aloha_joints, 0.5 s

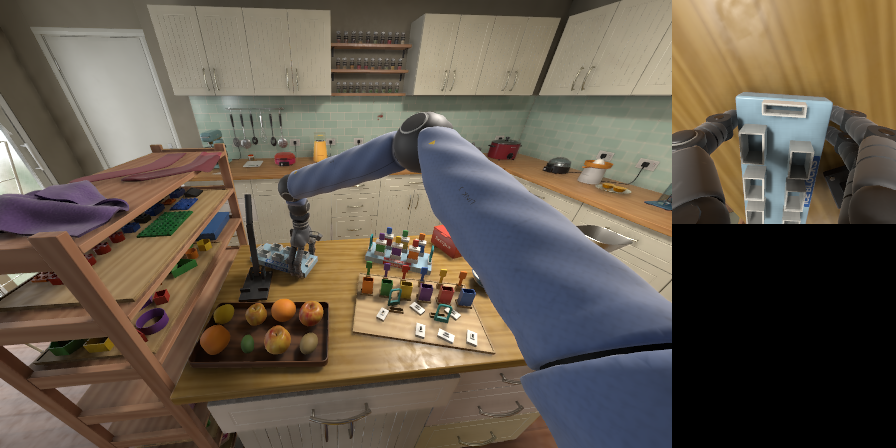R joints 108 3 -127 74 -60 26 9, 897 56 29, 0 -1 -100, -89 45 0, 112, tips 0 -69 177, 15 66 178, -15 66 178. Torso joints 699. Base. Head -5 30. Camera 149 -10 640, 86 -8 -50, -9 -100 0
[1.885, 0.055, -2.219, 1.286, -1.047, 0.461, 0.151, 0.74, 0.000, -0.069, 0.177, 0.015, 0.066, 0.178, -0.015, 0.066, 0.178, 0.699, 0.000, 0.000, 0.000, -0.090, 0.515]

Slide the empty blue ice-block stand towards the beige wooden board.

[1.893, 0.189, -2.196, 1.407, -1.069, 0.393, 0.119, 0.64, 0.000, -0.052, 0.177, 0.015, 0.052, 0.178, -0.015, 0.052, 0.179, 0.700, 0.000, 0.000, 0.000, -0.088, 0.515]
